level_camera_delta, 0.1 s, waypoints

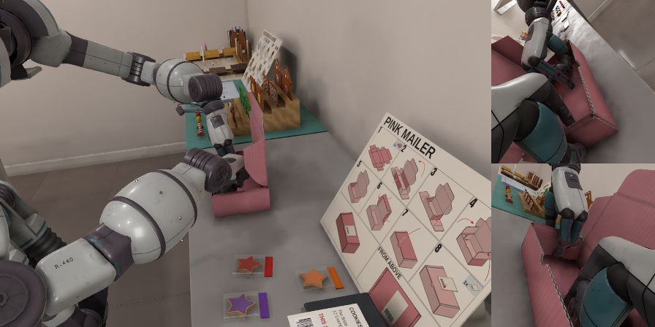R -76 553 934, 8 94 34, 43 -34 84, 0, tips 29 51 101, 27 55 152, 8 54 93. L -94 538 1066, 21 98 4, -27 1 96, 12, tips 21 -34 153, 24 -78 153, 9 -56 88. Base. Camera 571, -4 45 89, 100 9 0

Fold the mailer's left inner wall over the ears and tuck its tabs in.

R502517500497502500500t500501500i497508501m500500500 L502520501492499498488t502484496i501507498m500501497 B500500500
